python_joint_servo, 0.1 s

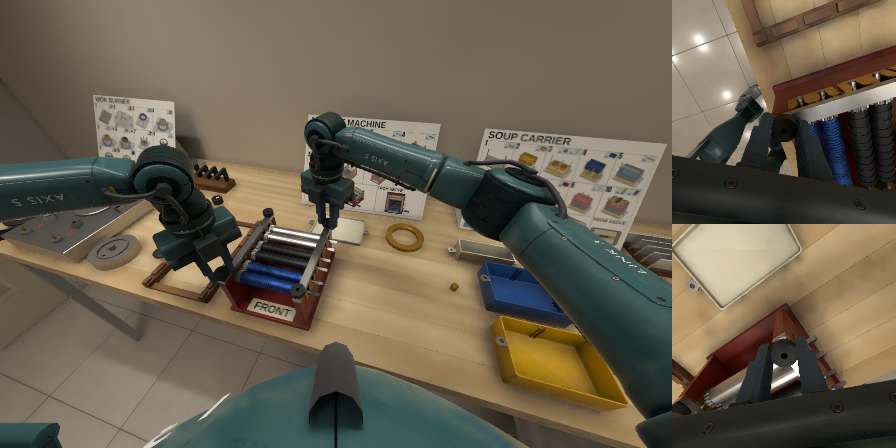R joints 84 4 -78 66 -99 98 97, 520 20 137, -1 1 -100, -59 -81 0, 24. L joints 104 58 -104 124 -85 84 -72, 373 222 137, 0 0 -100, 69 -72 0, 24. Torso joints 439. Base. Head 0 42. Camera 113 0 494, 74 0 -67, 0 -100 0
right.servo_j([1.472, 0.072, -1.370, 1.151, -1.726, 1.704, 1.685])
right.gripper.move(0.024)
left.servo_j([1.815, 1.016, -1.812, 2.160, -1.488, 1.473, -1.254])
left.gripper.move(0.024)
torso.move(0.439)
base.move(0.000, 0.000, 0.000)
head.move(-0.001, 0.733)

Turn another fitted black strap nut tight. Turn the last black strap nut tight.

right.gripper.move(0.036)
left.servo_j([1.814, 1.016, -1.812, 2.161, -1.488, 1.473, -1.262])
left.gripper.move(0.036)
